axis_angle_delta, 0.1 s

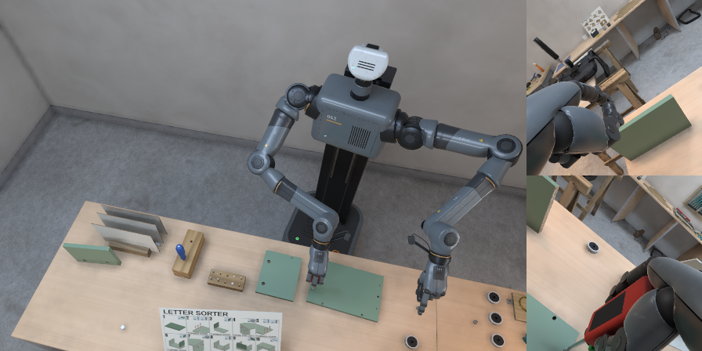R 581 83 199, 4 0 -100, 98 20 3, 35, tips 16 20 123, 26 70 125, 6 73 125, -14 65 121. L 560 420 342, 14 4 -99, -96 -26 -14, 0, tips 36 -77 95, 30 -110 121, 6 -40 65, -13 -38 59. Base. Camera 1145 111 1638, -51 -23 -83, -41 91 0

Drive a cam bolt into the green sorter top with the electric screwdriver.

right position: 0.0 -0.1 -0.5; rotation: -0.41 0.64 -0.65 0.5; gripper: 2.0; thumb: 0.6 4.2 -1.6; index: -0.3 -3.2 -1.3; middle: 0.0 -2.3 -1.0; ring: -0.1 -0.2 0.0
left position: 0.1 0.0 0.0
base: 0.0 0.0 0.0
